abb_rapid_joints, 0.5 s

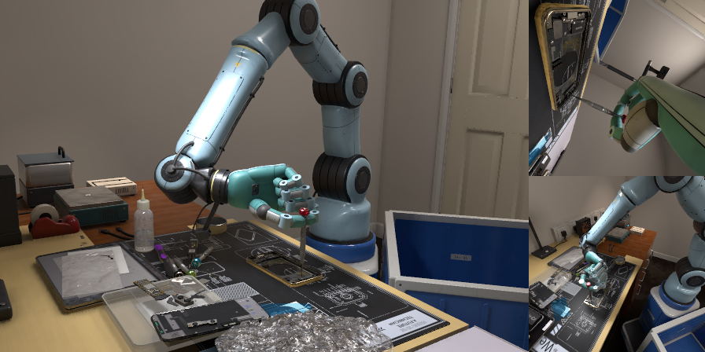R joints -59 7 39 95 -116 -103 -48, 273 510 113, -76 63 -15, -64 -77 5, 0, tips 22 45 127, 23 64 129, 8 53 75, -12 51 67, -26 49 61. Camera 180 1314 361, 21 -96 -21, -98 -21 2
MoveAbsJ [-59.3,6.6,39.5,95.0,-115.9,-103.2,-47.7], vmax, fine, tool0;
g_MoveTo 0.0;
Set_thumb [22.1,45.2,127.1];
Set_index [23.2,64.1,129.4];
Set_middle [7.8,53.2,74.7];
Set_ring [-11.7,51.4,66.6];
Set_little [-25.9,49.4,60.6];

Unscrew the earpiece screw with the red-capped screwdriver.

MoveAbsJ [-57.2,-7.7,43.5,111.9,-92.7,-86.2,-50.0], vmax, fine, tool0;
Set_thumb [24.8,58.3,120.3];
Set_index [25.2,49.2,119.5];
Set_middle [7.8,52.7,75.1];
Set_ring [-11.8,51.7,66.2];
Set_little [-25.0,48.5,61.0];
